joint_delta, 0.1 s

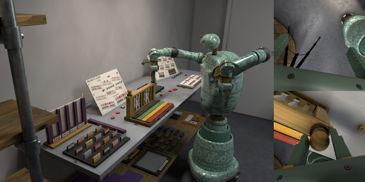R joints 113 4 -93 59 -117 117 8, 571 -12 228, 0 0 -100, 16 -99 0, 40. L joints 54 147 -56 117 153 -92 5, 176 564 274, 0 1 -100, 0 -100 -1, 110. Torso joints 280. Base. Camera 663 1927 839, 2 -94 -35, -100 -2 0

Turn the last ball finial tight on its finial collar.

R514500474501535480243500 B500500500
